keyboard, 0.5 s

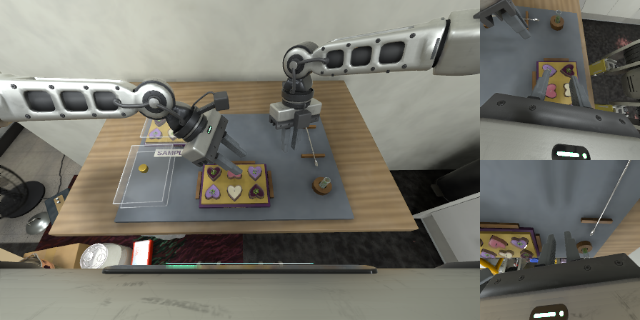R 136 405 298, 5 94 -33, 96 4 29, 18. L -4 362 223, 67 72 -16, -22 -1 -97, 38. Base. Head 0 58. Camera 479, 0 85 53, 100 0 0

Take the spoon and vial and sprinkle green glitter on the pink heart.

R> d76 f10 w55 k9 e14 l4 L> d131 f13 s8 k2 e2 l12
